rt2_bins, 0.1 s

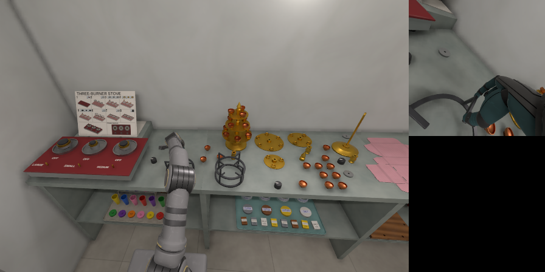R 661 81 952, 0 0 -100, 100 -8 0, 24, tips 12 13 105, 13 63 105, 6 37 53. Base. Camera -95 -146 1678, 78 9 -61, 8 -100 -4

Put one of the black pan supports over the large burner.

0 128 128 129 128 128 128 225 128 128 128 128 128 128 128 128 128 128 128 128
